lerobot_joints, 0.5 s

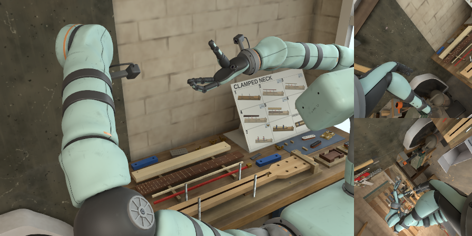R joints 121 54 -71 103 -27 22 -46, 396 129 542, -5 86 52, 6 52 -85, 81, tips 13 -10 103, 18 89 104, 3 90 105. L joints 26 131 13 90 154 -96 45, 397 397 466, 0 0 -100, -100 0 0, 81, tips 13 10 103, 18 -89 104, 3 -90 105. Torso joints 238. Base. Camera -228 528 775, 79 -42 -45, -48 -88 -4
{"right_j1.pos": 121.3, "right_j2.pos": 54.4, "right_j3.pos": -71.2, "right_j4.pos": 102.7, "right_j5.pos": -26.8, "right_j6.pos": 22.0, "right_j7.pos": -45.6, "right_grip.pos": 100, "right_thumb_x.pos": 12.7, "right_thumb_y.pos": -10.4, "right_thumb_z.pos": 103.3, "right_index_x.pos": 17.8, "right_index_y.pos": 89.0, "right_index_z.pos": 104.3, "right_middle_x.pos": 3.4, "right_middle_y.pos": 89.7, "right_middle_z.pos": 105.3, "left_j1.pos": 25.6, "left_j2.pos": 131.4, "left_j3.pos": 12.8, "left_j4.pos": 89.9, "left_j5.pos": 154.3, "left_j6.pos": -96.5, "left_j7.pos": 44.7, "left_grip.pos": 100, "left_thumb_x.pos": 12.7, "left_thumb_y.pos": 10.3, "left_thumb_z.pos": 103.3, "left_index_x.pos": 17.8, "left_index_y.pos": -89.0, "left_index_z.pos": 104.3, "left_middle_x.pos": 3.5, "left_middle_y.pos": -89.5, "left_middle_z.pos": 105.3, "t1.pos": 237.9, "forward.pos": 0.0, "left.pos": 0.0, "turn_left.pos": 0.0}

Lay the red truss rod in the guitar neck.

{"right_j1.pos": 101.7, "right_j2.pos": 58.3, "right_j3.pos": -59.4, "right_j4.pos": 107.2, "right_j5.pos": 22.8, "right_j6.pos": -31.1, "right_j7.pos": 11.0, "right_grip.pos": 100, "right_thumb_x.pos": 12.6, "right_thumb_y.pos": -10.3, "right_thumb_z.pos": 103.3, "right_index_x.pos": 17.8, "right_index_y.pos": 89.0, "right_index_z.pos": 104.3, "right_middle_x.pos": 3.4, "right_middle_y.pos": 89.6, "right_middle_z.pos": 105.3, "left_j1.pos": 25.7, "left_j2.pos": 131.4, "left_j3.pos": 12.7, "left_j4.pos": 89.9, "left_j5.pos": 154.4, "left_j6.pos": -96.6, "left_j7.pos": 44.7, "left_grip.pos": 100, "left_thumb_x.pos": 12.7, "left_thumb_y.pos": 10.3, "left_thumb_z.pos": 103.3, "left_index_x.pos": 17.8, "left_index_y.pos": -89.0, "left_index_z.pos": 104.3, "left_middle_x.pos": 3.5, "left_middle_y.pos": -89.5, "left_middle_z.pos": 105.3, "t1.pos": 237.9, "forward.pos": 0.0, "left.pos": 0.0, "turn_left.pos": 0.0}
